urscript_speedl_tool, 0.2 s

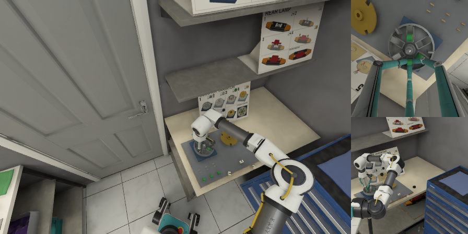R 156 840 384, 12 98 17, -92 18 -36, 11, tips 0 -13 199, 11 7 200, -9 5 198. Base. Camera 918, 0 82 57, 100 0 0

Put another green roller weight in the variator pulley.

speedl(in_tool([0.005, 0.008, 0.006, -0.09, 0.04, 0.01]), a=5)
rq_move(255)
set_thumb([0.000, 0.000, 0.000])
set_index([0.000, 0.000, 0.000])
set_middle([0.000, 0.000, 0.000])
set_base([0.000, 0.000, 0.00])
